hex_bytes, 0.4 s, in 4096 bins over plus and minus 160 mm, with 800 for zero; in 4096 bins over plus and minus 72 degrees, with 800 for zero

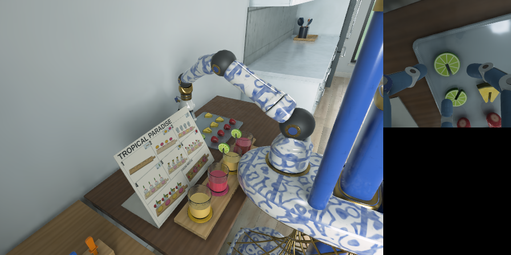R -46 615 1063, 0 100 0, 98 0 19, 62, tips 0 -39 147, 34 19 147, -34 19 147. Base. Camera 691, -2 52 85, 100 4 0

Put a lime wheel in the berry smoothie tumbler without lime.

8027F39F580480B7EE909800800800800800800800800800800800800
